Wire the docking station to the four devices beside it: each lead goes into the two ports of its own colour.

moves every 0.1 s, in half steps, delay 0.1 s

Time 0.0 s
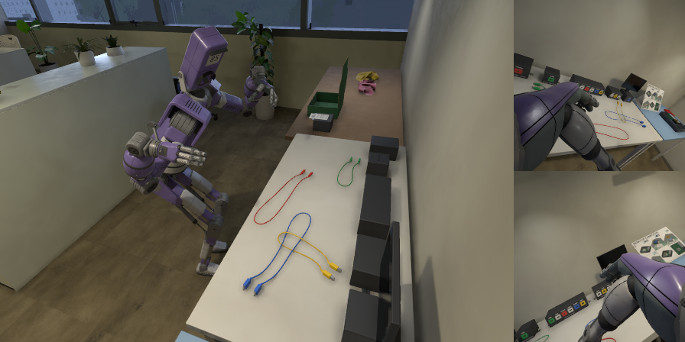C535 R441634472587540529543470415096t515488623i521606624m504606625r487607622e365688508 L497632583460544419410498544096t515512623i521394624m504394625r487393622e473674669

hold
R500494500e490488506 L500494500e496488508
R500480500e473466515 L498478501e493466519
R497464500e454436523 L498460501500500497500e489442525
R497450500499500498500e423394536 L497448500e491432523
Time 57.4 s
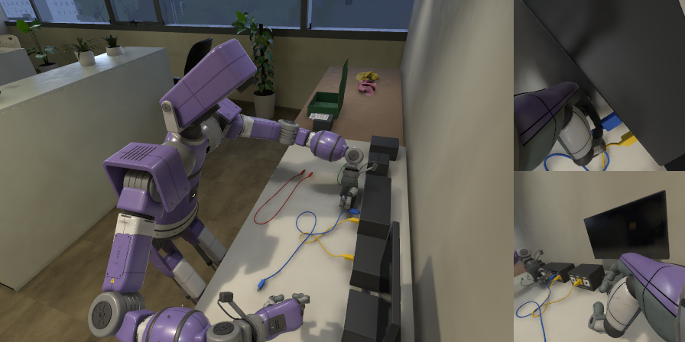C535 R511673355519560578597479493009t517530607i518564608m506544574r490540567e410663342 L577699457465535413487406467000t515463606i519448609m506456563r490457556e523645523

L522496489
L522496489
L516496492
hold
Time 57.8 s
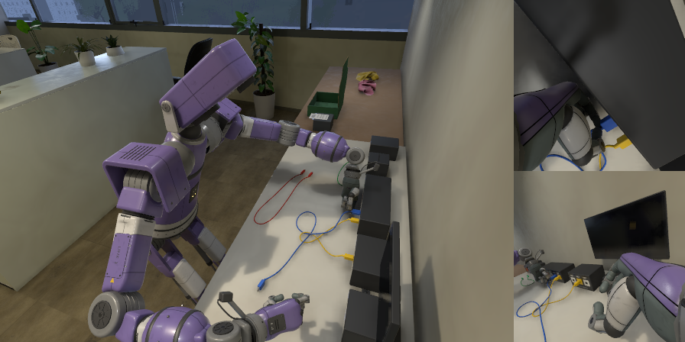C535 R511673355519560578597479493009t517530607i518564608m506544574r490540567e410663342 L578699456466535413487406467000t514463606i519448609m506456563r490457556e524645521

L517496493
hold
hold
L519494495
L522494491
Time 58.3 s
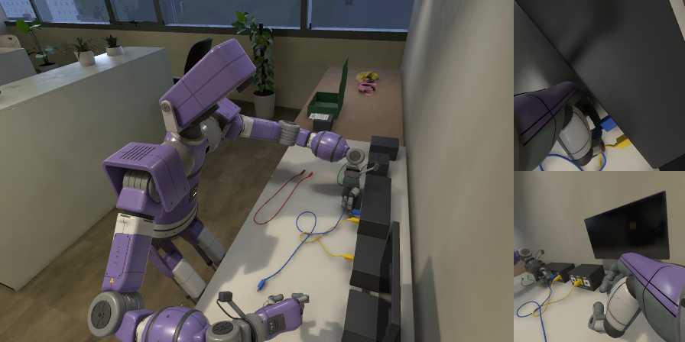C535 R511673355519560578597479493009t517530607i518564608m506544574r490540567e410663342 L578699456466535413488406467000t514463606i519448609m506456563r490457556e524645521

hold
hold
hold
L512496498
L504496500
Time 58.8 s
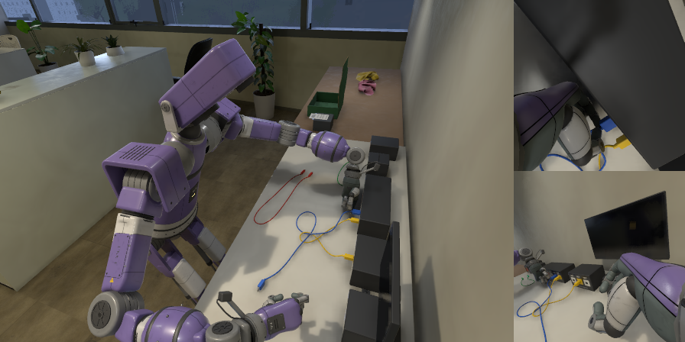C535 R511672355519560578597478493009t517530607i518564608m506544574r490540567e410663342 L578699456466535413488406467000t513463606i519448609m506456563r490457556e524645521

L501498502
L497498503
hold
hold
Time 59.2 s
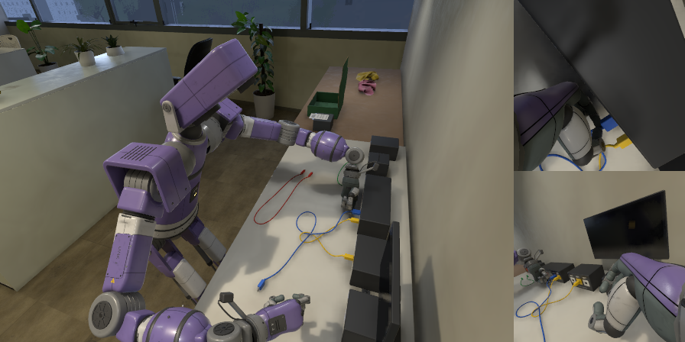C535 R512673355519560578597479492009t517530607i518564608m506544574r490540567e410663342 L578699456467535412487406467000t515463606i519448609m506456563r490457556e523645523

hold
Lt505482489i504517486m500499501
Lt504492495i502506493m500500505r500502504
Lt503503500i499493498m500502508r500503507
Lt501508500i497488498m500500506r500501505
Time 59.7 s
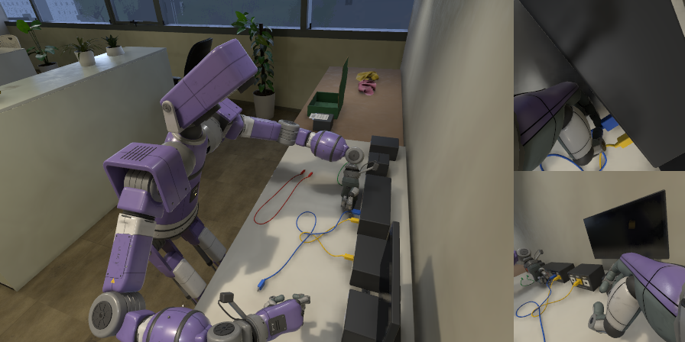C535 R511673355519560578597479493009t517530607i518564608m506544574r490540567e410663342 L577699456466535413487406468000t517463606i522446608m506456568r490459560e523645523

Lt501509501i495488499m500500506r500501506
Lt500506500
Lt500501500i498494501m500500502
Lm500500501
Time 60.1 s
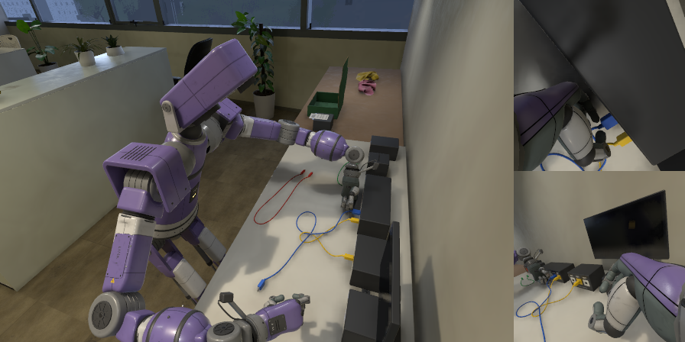C535 R511673355519560578597479493009t517530607i518564608m506544574r490540567e410663342 L578698456467535413486406468009t518471606i518437607m506456574r490460566e523644523

hold
Li499495501
L499502515i498495501
L502492538
L496480540499504496500
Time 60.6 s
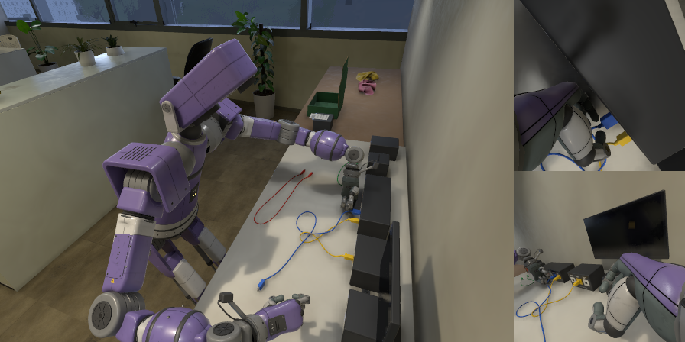C535 R511673355519560578597479493009t517530607i518564608m506544574r490540567e410663342 L578698458467536413486407467010t518470606i517434608m506456574r490460566e523644525

L486466525502512489500i499500500e489474539
L474462499507518480500i500503499
L469466486509522473500i501504499
L463476478509524473500
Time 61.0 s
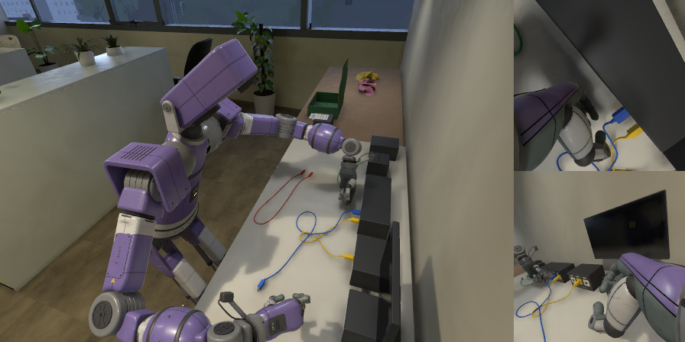C535 R511673355519560578597479493009t517530607i518564608m506544574r490540567e410663342 L575691462463542417474410466010t517470606i517434608m506456574r490460566e520639533

L459480471509524473500
L454482464511524472500
L450484459511524472500
L445486453509524473500
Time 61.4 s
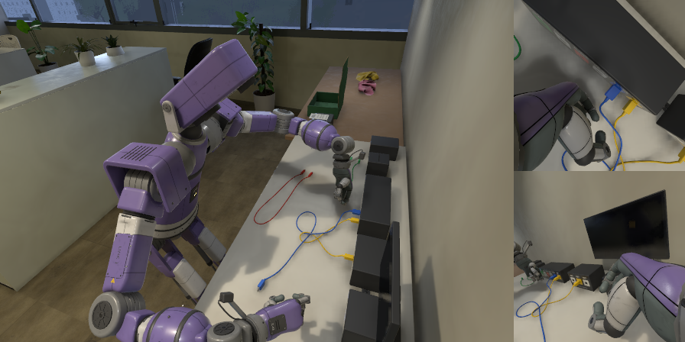C535 R511673355519560578597479493009t517530607i518564608m506544574r490540567e410663342 L566688456459556427450420466009t517470606i518436608m506456574r490460566e519637536

L442488450509524473500
L440492446509524473500
L436492441511524472500
L436496439509524473500
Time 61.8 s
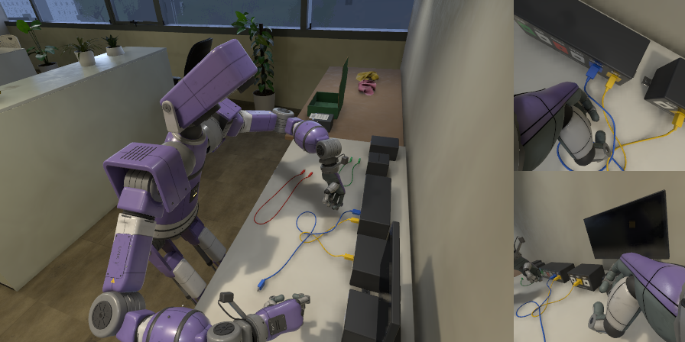C535 R511673355519560578597479493009t517530607i518564608m506544574r490540567e410663342 L552686444461570440428436473009t517470606i518436608m506456574r490460566e520637534

L432498436509524473500e519508465
L430500435509524473500
L431500434511524472500
L429502433511524472500
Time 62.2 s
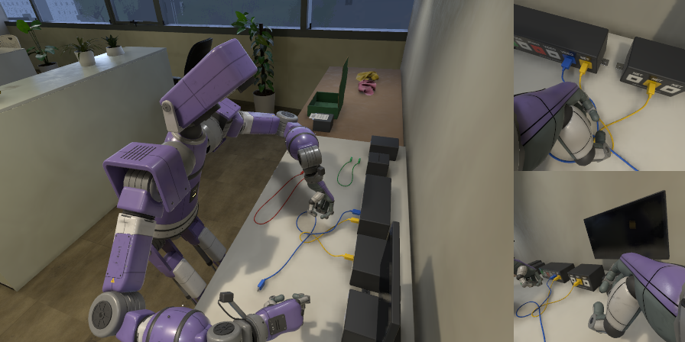C535 R512673355519560578597479493009t517530607i518564608m506544574r490540567e410663342 L540686433466580450414452481009t517470606i518436608m506456574r490460566e524640525

L432504434509524473500
L432506434509524473500e521520417
L431508434511524472500e519518407
L434508436511522472500e513516402
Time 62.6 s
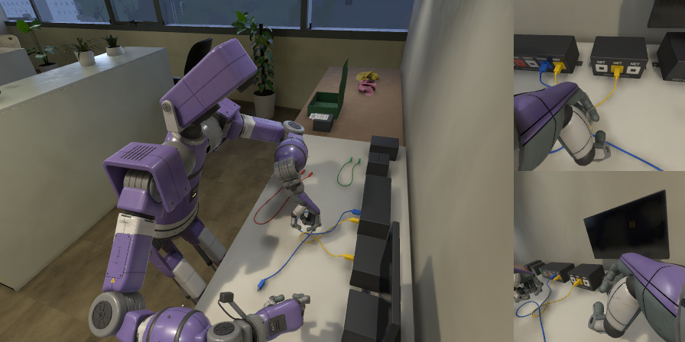C535 R511673355519560578597479493009t517530607i518564608m506544574r490540567e410663342 L526687419476589462404471495009t517470606i518436608m506456574r490460566e528645508

L435510437509524473500e506516401
L438510440508524471500e500514401
L442512445511524472500e495512403
L447514448511524472500e490506409
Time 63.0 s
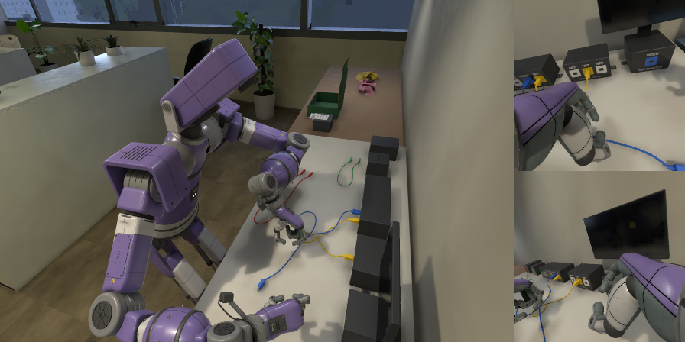C535 R511673355519560578597479493009t517530607i518564608m506544574r490540567e410663342 L513690407489595471401492510009t517470606i518436608m506456574r490460566e529648487

L451516451509524473500e486504415
L455514455509524473500e485500422
L460514464509522473500e482498432
L467514470509522473500e482496443
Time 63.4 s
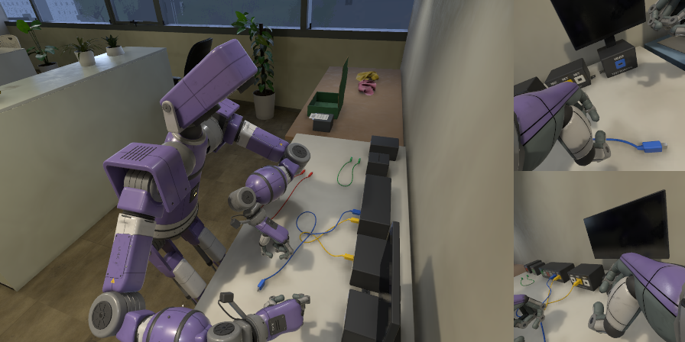C535 R511673355519560578597479493009t517530607i518564608m506544574r490540567e410663342 L503693397506598479405512529009t517470606i518436608m506456574r490460566e526648471

L473516476508520476500e485494450
L480516482507516480500
L486518486507514484500
L490514491505510490500
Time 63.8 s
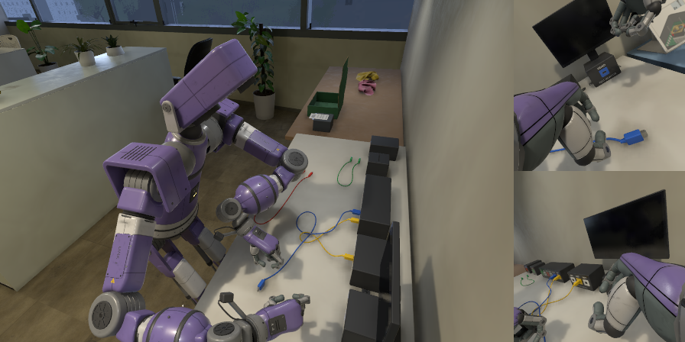C535 R511673355519560578597479493009t517530607i518564608m506544574r490540567e410663342 L499696393519597483412524541009t517470606i518436608m506456574r490460566e523647462

hold
L498502501
hold
hold
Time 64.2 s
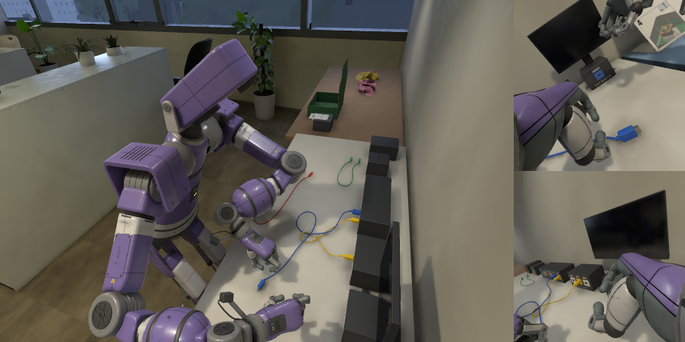C535 R511673355519560578597479493009t517530607i518564608m506544574r490540567e410663342 L498697392520596484414526543009t517470606i518436608m506456574r490460566e522647461

hold
L495526491
L490550487
L491552488
L496532495
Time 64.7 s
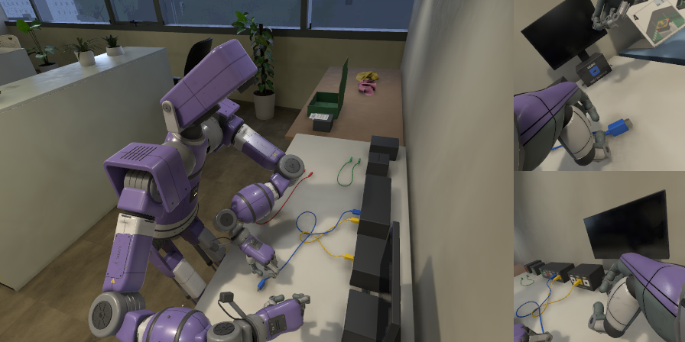C535 R511673355519560578597479493009t517530607i518564608m506544574r490540567e410663342 L497705390520597484414525543009t517470606i518436608m506456574r490460566e519651460

hold
L500504500
L500500500
Le500494496
hold
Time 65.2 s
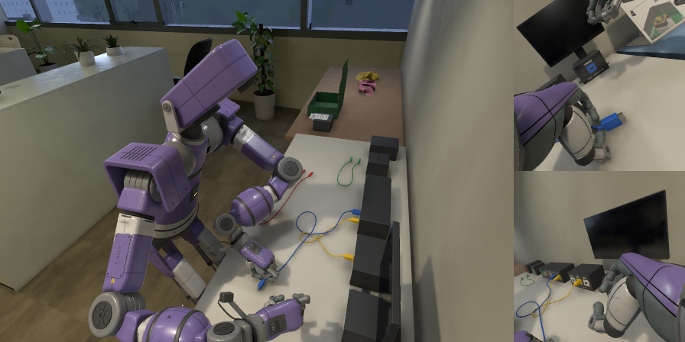C535 R511673355519560578597479493009t517530607i518564608m506544574r490540567e410663342 L497707390520597484413526543009t517470606i518436608m506456574r490460566e519652460

hold
Lt500499500i500502500
Lt500497500i500505500
Lt500497500
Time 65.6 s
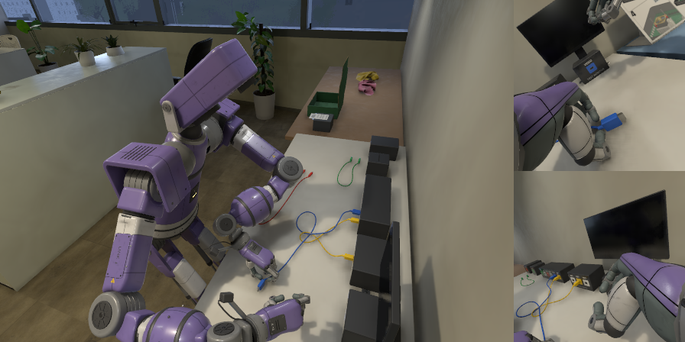C535 R511673355519560578597479493009t517530607i518564608m506544574r490540567e410663342 L497707390520597484413526543007t517469606i518438608m506456574r490460566e519652460

L502500499t500497500i500505500
Lt500497500i501505500
Li501505500
Lt500497500i501505500
